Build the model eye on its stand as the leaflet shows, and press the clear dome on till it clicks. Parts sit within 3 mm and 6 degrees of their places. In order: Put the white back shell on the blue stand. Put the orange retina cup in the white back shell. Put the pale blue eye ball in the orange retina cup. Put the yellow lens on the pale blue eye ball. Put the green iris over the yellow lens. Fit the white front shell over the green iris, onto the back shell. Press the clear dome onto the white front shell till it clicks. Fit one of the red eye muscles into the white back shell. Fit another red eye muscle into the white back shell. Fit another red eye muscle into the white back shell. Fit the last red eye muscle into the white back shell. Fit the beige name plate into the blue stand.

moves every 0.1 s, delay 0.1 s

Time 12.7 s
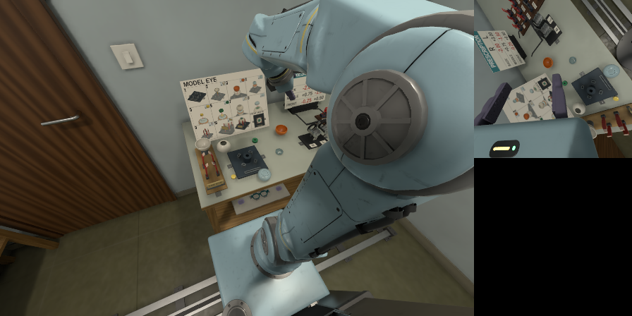C551 R544569365557578527489540409072e532517272

hold
B500504500
B500514500
B500528500
B500541500
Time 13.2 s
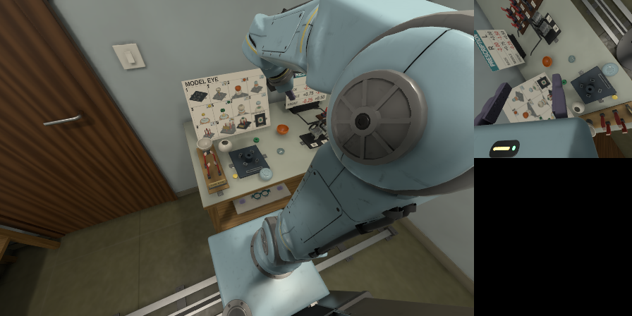C551 R544569365557578527489540409072e533517273

B500550500
B500556500
B500559500
B500556500
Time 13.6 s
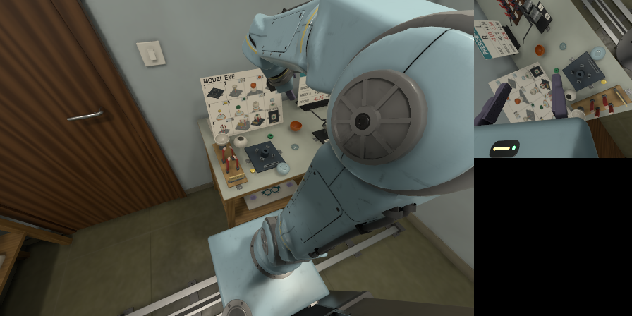C551 R544569365557578527489540409072e536517274

B500551500
B500542500
B500530500
B500516500
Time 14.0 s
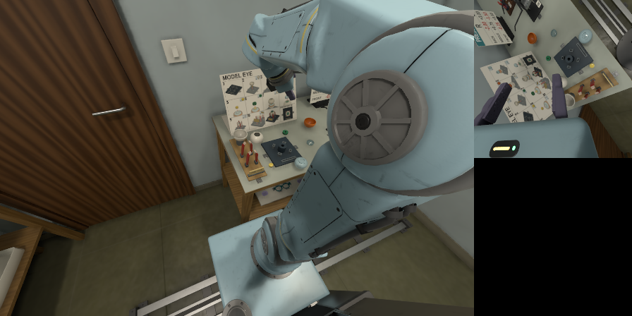C551 R544568365557577527489540409072e533517273

hold
hold
hold
hold
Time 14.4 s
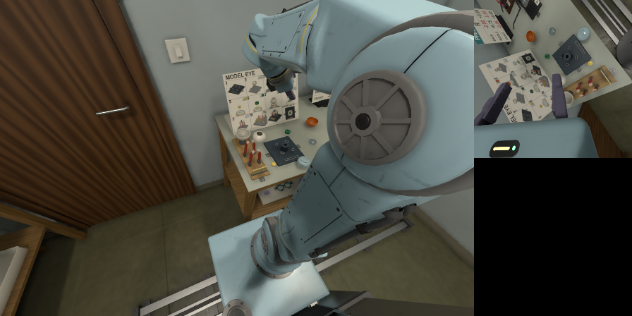C551 R544569365557578527489540409072e532517272

hold
hold
R495511507499493499460
R491523515497485498460
R488529519495477497460
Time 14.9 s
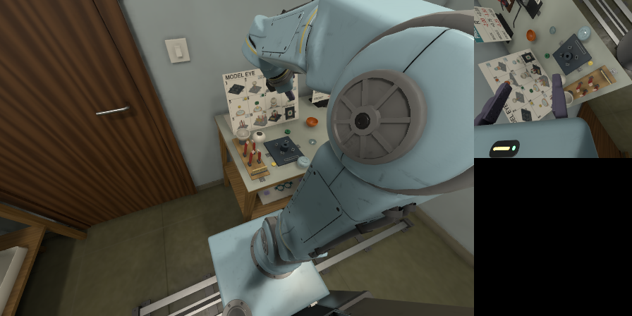C551 R544570367556577529493540408068e532517273

R487529519495472496463
R488528519496468495500
R489526518496468495500
R489525517497468495500
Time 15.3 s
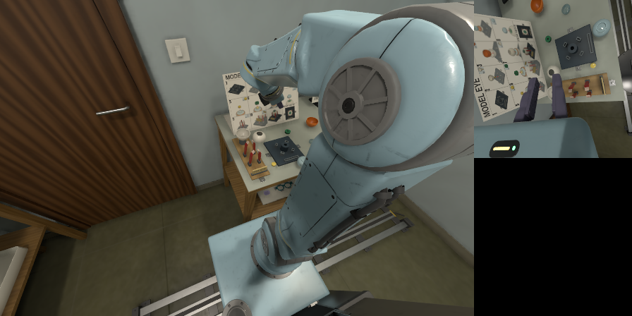C551 R538585376544577546538531413020e532517278

R488524516498468494500
R489523515498468493500
R489522515499469493500
R489522516500469493500
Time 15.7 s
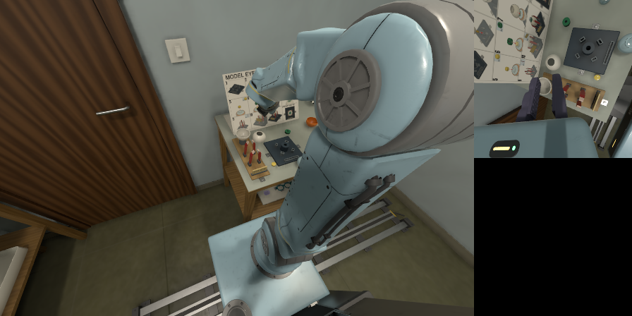C551 R533594382528576559573523436020e532517281

R489522515501468493500
R489523514501468493500
R489524514502469494500
R488526516503469494500
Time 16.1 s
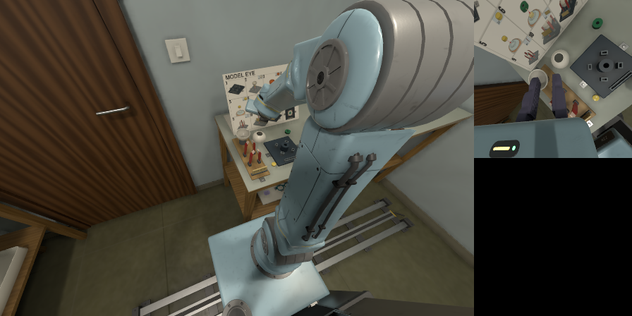C551 R528604388505574567596514477020e532518289

R487527517504468494500
R486529517505469495500
R485531518505470496500
R486528517504477497500e506515541
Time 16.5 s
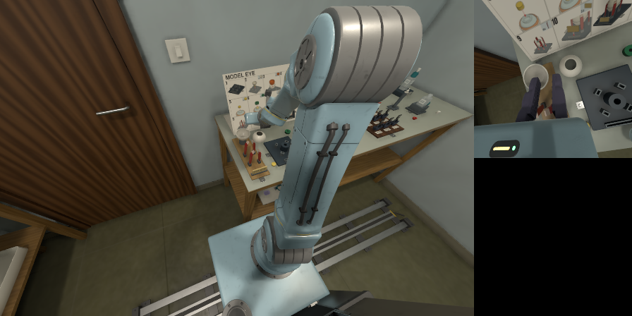C551 R522618397476570567595504530020e533523310

R490522512503486498500
R495512507502493500500
R497505504500497500500
R499501501500499500500
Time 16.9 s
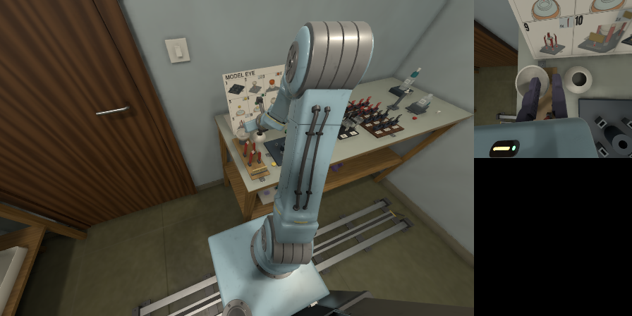C551 R518626401464568564587500548020e534527318

hold
hold
hold
hold
R495512500499500500500
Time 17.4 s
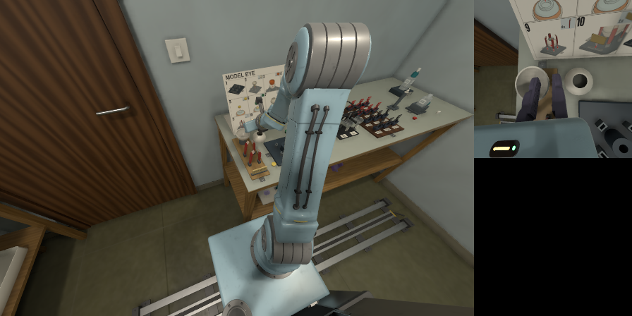C551 R518626401464568564587500549020e534527319

R490523499499500501500
R491524500
R497516500
R498509499
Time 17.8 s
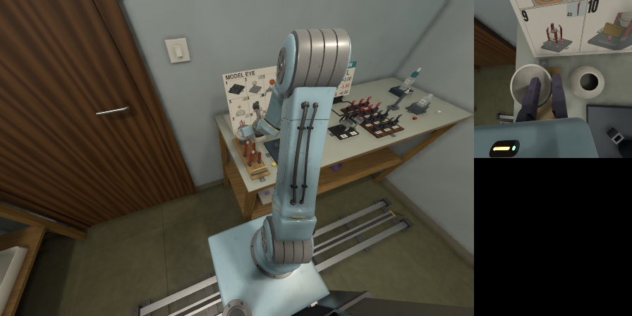C551 R515634401464568563587501549020e532530324

R497504498
hold
hold
hold
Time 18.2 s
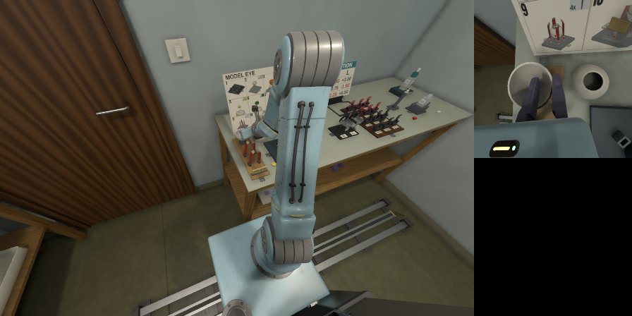C551 R514636401464568563587501549020e531531326

R500499500500500500480
hold
R500500500
hold
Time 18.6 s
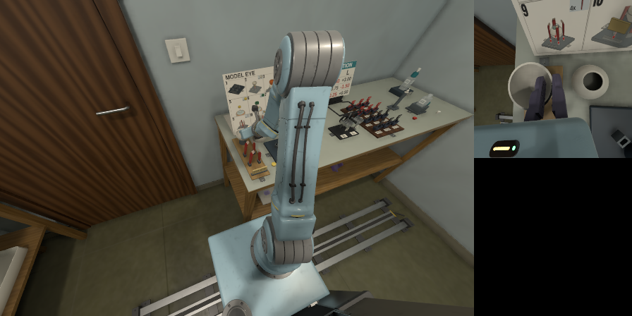C551 R514635401464568563587501549004e531531326

hold
hold
hold
hold
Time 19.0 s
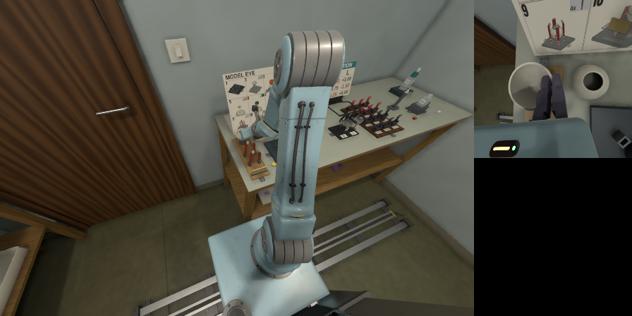C551 R514635401463568563587502549003e531531326

R500490500
R500480500
R501472500
R502470500500502500500
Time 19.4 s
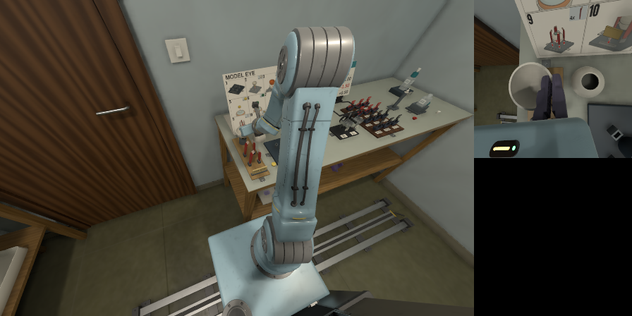C551 R514628401464568563587501549003e532527320

R510478497500503500500
R521488493500504500500
R535495489500506500500
R545497485500508500500
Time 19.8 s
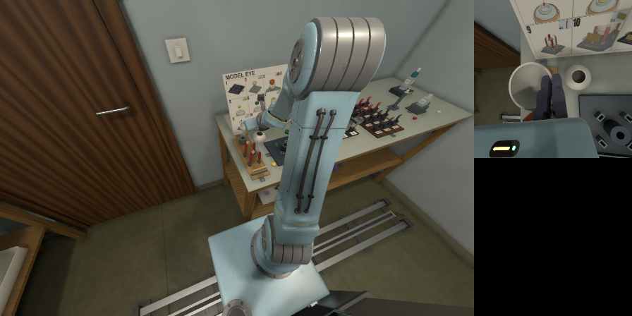C551 R523621398468568565590501543003e535524312

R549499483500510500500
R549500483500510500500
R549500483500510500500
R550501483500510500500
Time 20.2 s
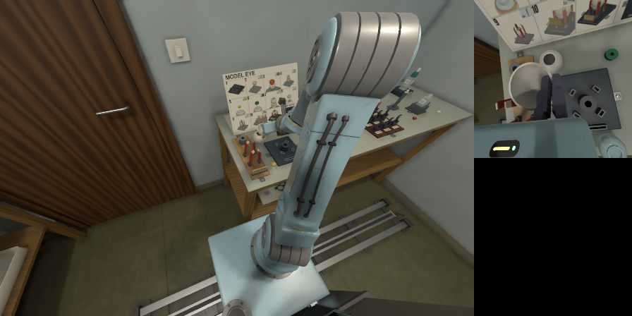C551 R542621391476568569595501531003e539522308

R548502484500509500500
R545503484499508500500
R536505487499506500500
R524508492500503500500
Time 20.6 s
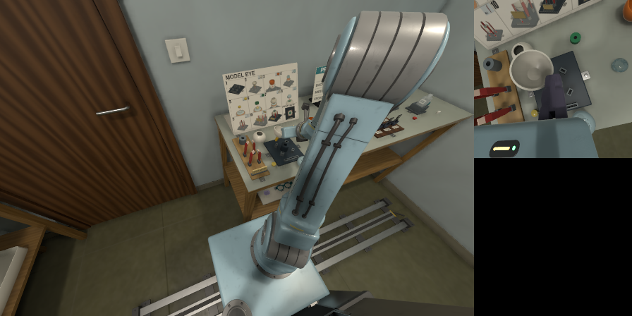C551 R563622384486569571598502518000e543522305

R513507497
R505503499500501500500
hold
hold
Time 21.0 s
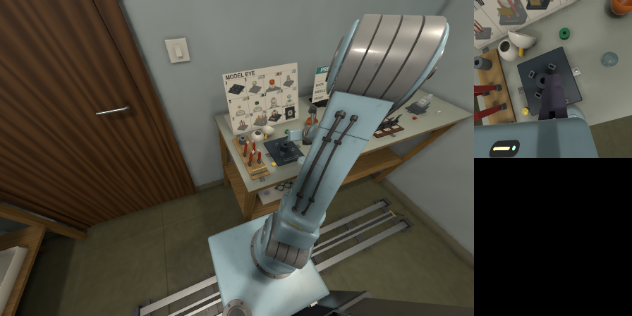C551 R567624383487568572599502516000e546523307

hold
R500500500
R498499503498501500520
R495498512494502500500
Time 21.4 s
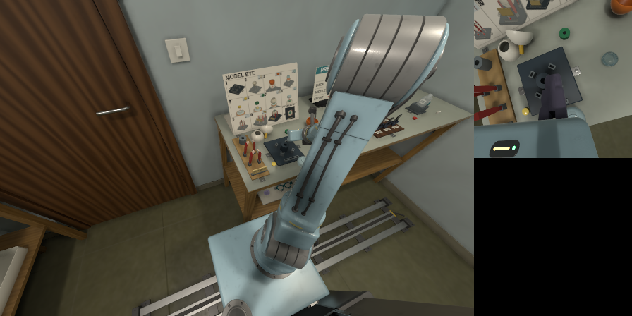C551 R567624383487569571599502515000e546523307

R492497518492503499500
R492497517491504499500
R494497514490504499500e489501506
R495497513490505499500e485502510
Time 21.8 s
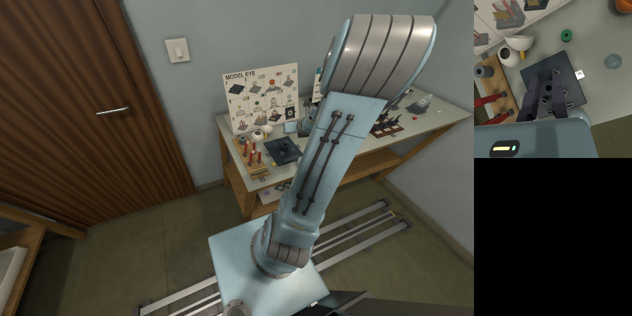C551 R564623390492579561599503510020e542523309

R494498513491505499500e483503512
R495499512490505500500e480505515
R496499511490505500500e478507517
R495500512489505500500e474509521
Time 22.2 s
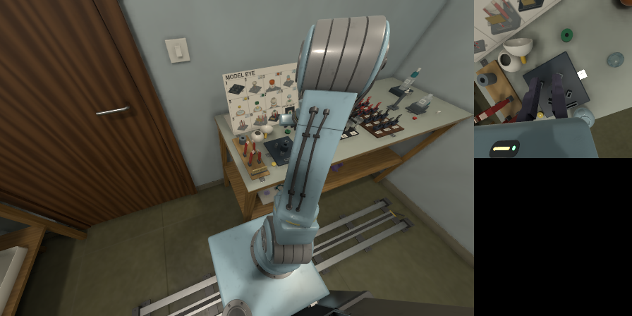C551 R562622395496586551600503503020e536524313

R494501515486507501500e471514528
R493503518483508501500
R493507517482509502500
R494511515482509503500
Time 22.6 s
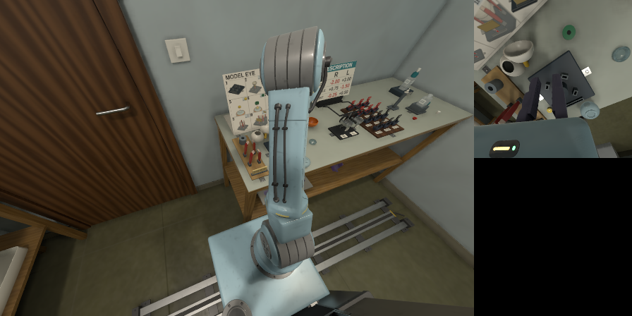C551 R560623402499595530600503493020e525530325

R494515515482509503500
R494516515482509503500
R493518516483509504500
R493520516484508505500
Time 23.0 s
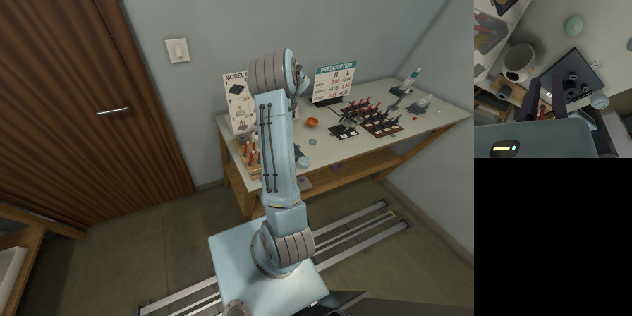C551 R556630409496600500597504477020e520546345

R494518514488506504500
R495514511493504503500
R496508506497502502500
R498505503499501501500
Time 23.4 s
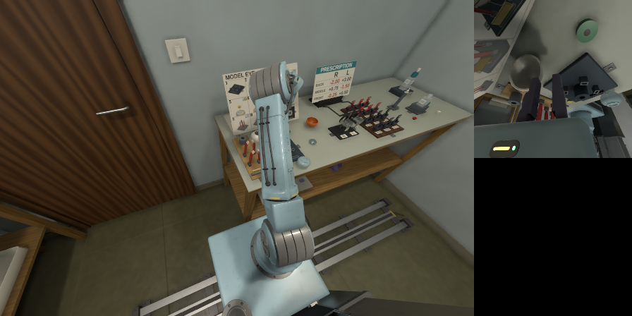C551 R554636414491599488595505470020e523554353

hold
R500500501500500500500
hold
hold
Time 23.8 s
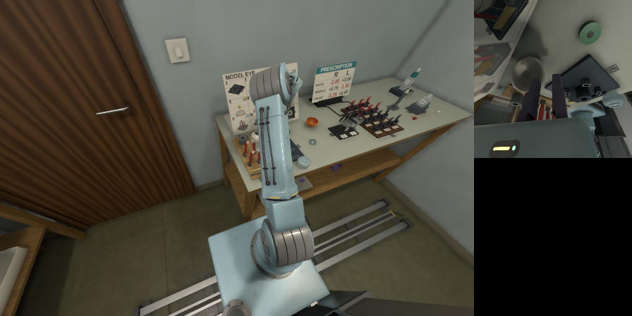C551 R554637415491599488595505469020e523556354

hold
R496506503499497496500
R492513505499495492500
R490516503499495492500
R492514498499496494500
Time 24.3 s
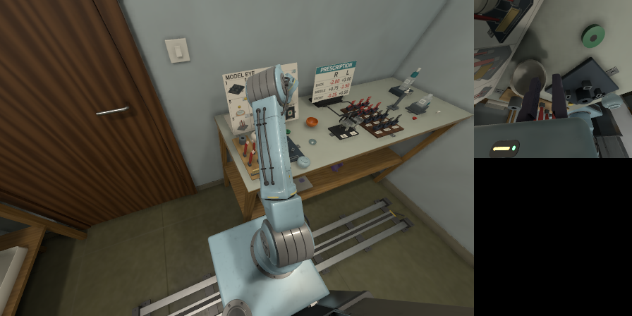C551 R553640416497599487596499473020e520558355

R495511495
R497506494500500499500
R497502496
R496501499
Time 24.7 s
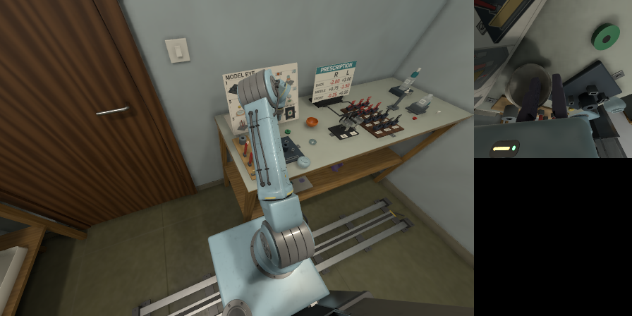C551 R550644414503599486597494476020e515559356

hold
hold
R500500500500500500480
hold
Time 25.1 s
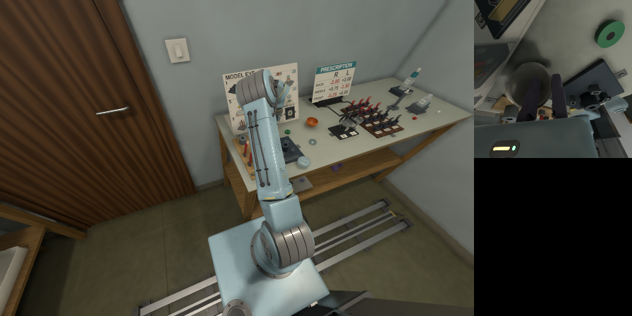C551 R549645414503599486597494476020e514559355

hold
hold
hold
hold
